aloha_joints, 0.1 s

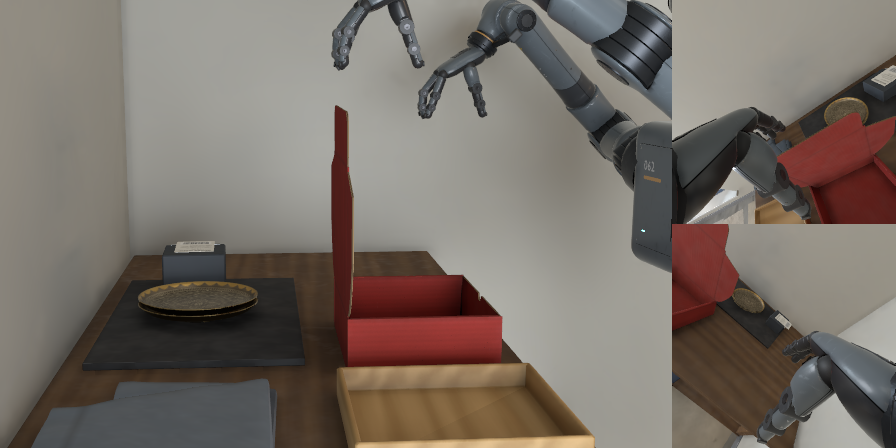R joints -45 82 91 116 104 -97 12, 340 -502 349, 0 0 -100, 100 0 0, 96, tips 17 -13 122, 29 106 123, 6 107 125, -18 107 121. L joints 121 38 -66 50 -97 96 -142, 605 -7 454, 0 0 -100, -100 0 0, 96, tips 17 13 122, 29 -106 123, 6 -107 125, -18 -107 121. Torso joints 527. Base. Camera 915 1430 454, -16 -97 -17, -99 17 0
[2.114, 0.665, -1.149, 0.864, -1.693, 1.670, -2.485, 1.00, 0.017, 0.013, 0.122, 0.029, -0.106, 0.123, 0.006, -0.107, 0.125, -0.018, -0.107, 0.121, -0.794, 1.429, 1.586, 2.017, 1.818, -1.689, 0.218, 1.00, 0.017, -0.013, 0.122, 0.029, 0.106, 0.123, 0.006, 0.107, 0.125, -0.018, 0.107, 0.121, 0.527, 0.000, 0.000, 0.000]

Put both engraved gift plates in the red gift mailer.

[2.115, 0.665, -1.149, 0.866, -1.693, 1.670, -2.484, 1.00, 0.017, 0.013, 0.122, 0.029, -0.106, 0.123, 0.006, -0.107, 0.125, -0.018, -0.107, 0.121, -0.786, 1.426, 1.564, 2.007, 1.832, -1.663, 0.193, 1.00, 0.017, -0.013, 0.122, 0.029, 0.106, 0.124, 0.006, 0.107, 0.125, -0.018, 0.107, 0.121, 0.527, 0.000, 0.000, 0.000]
